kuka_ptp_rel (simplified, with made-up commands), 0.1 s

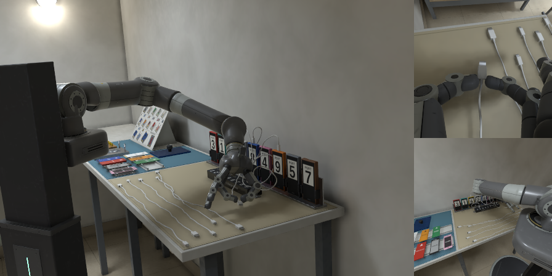R joints 1 90 -69 95 -117 -62 -4, 279 -495 44, -61 -30 -74, -56 81 14, 8, tips 0 -18 159, 30 97 175, 0 13 161, -30 98 175. Torso joints 868. Base. Camera -991 -1081 537, 86 47 -19, 46 -88 -7

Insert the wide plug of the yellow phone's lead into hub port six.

PTP_REL {A1 -0.26, A2 -0.98, A3 -0.77, A4 0.61, A5 -0.35, A6 -0.57, A7 -0.44}
GRIP(0.0)
SET_index({index_x 0.0, index_y -1.6, index_z 0.6})
SET_middle({middle_x 0.0, middle_y 0.0, middle_z -1.0})
